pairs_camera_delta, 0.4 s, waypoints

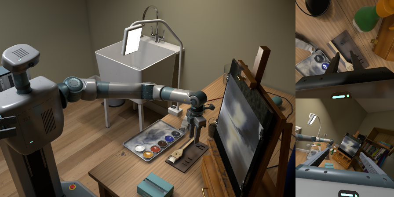R -415 84 886, 91 -17 38, 41 18 -89, 128. L 255 221 1601, 0 84 54, 38 50 -78, 42. Base. Camera 1147, -1 -84 -54

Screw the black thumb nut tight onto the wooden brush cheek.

R: position x=+0 y=+0 z=+0 rotation rx=+0.0 ry=+0.0 rz=-0.1 | L: position x=+31 y=-10 z=+17 rotation rx=+0.2 ry=-45.3 rz=-29.5 | base forward=+0 left=+0 turn_left=+0.0
